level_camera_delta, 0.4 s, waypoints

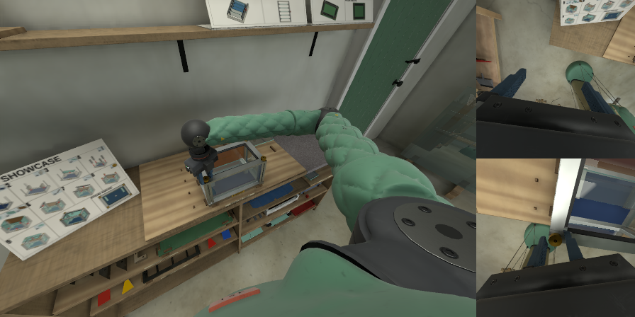R -124 483 396, 0 100 0, 64 0 77, 34. L -731 101 36, 0 100 0, 89 0 45, 110. Base. Head -27 43. Camera 1535, 0 69 72, 100 0 0

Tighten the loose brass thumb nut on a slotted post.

R500499500500403500500 L500500500 B500500500 E501500
